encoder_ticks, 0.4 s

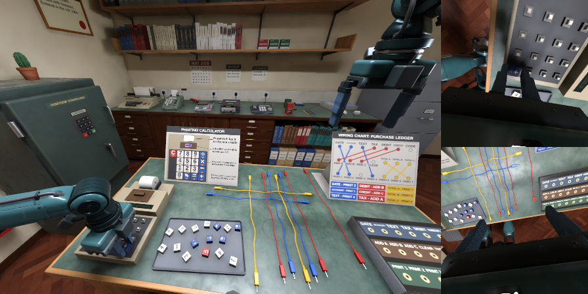R joints 142 43 -121 80 -56 104 -149, 463 -295 1197, 0 0 -100, 0 -100 0, 110. L joints 87 77 -103 132 79 -79 144, 318 294 861, 0 0 -100, 100 -5 0, 24. Torso joints 365. Base. Camera 120 7 1317, 86 6 -51, 7 -100 0
3661,2537,672,2953,1409,3231,349,110,3038,2928,878,3553,2942,1153,3681,24,365,0,0,2048

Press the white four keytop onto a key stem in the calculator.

3661,2537,672,2954,1409,3231,349,110,3047,2934,888,3558,2957,1141,3677,24,366,0,0,2048
